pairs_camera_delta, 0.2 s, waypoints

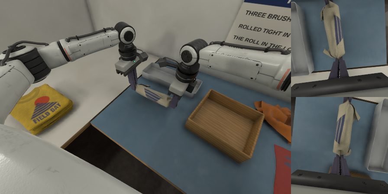R 124 32 570, -5 61 79, 54 -65 53, 3. L -55 -51 646, 7 67 74, -55 65 -53, 4. Base. Head 25 48. Camera 521, 0 -67 -74

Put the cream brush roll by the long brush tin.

R: position x=+2 y=-11 z=-7 rotation rx=+1.7 ry=-0.2 rz=+0.5 grip=+1 | L: position x=+4 y=-13 z=-7 rotation rx=+0.5 ry=+1.1 rz=-0.3 grip=+1 | head pan=+0.1 tilt=+0.0
